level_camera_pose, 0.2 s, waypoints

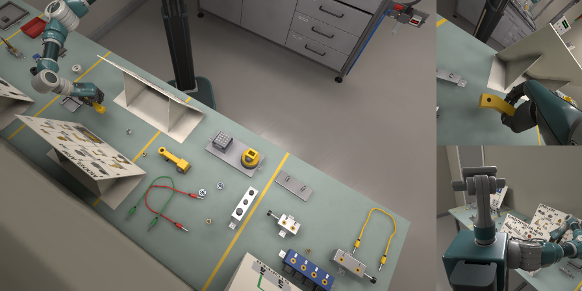R -536 965 698, 4 99 -10, 82 2 58, 19, tips 15 30 124, 24 63 125, 7 64 125, -10 42 57, -22 42 51. Base. Camera 1076, 0 89 45, 100 0 0
R366741424504599490582502558019t500500500i500500500m500500500r500500500l500500500 B500500500

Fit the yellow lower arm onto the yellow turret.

R370728423510597478586502551004t502515496i499492498m500493497l501499500
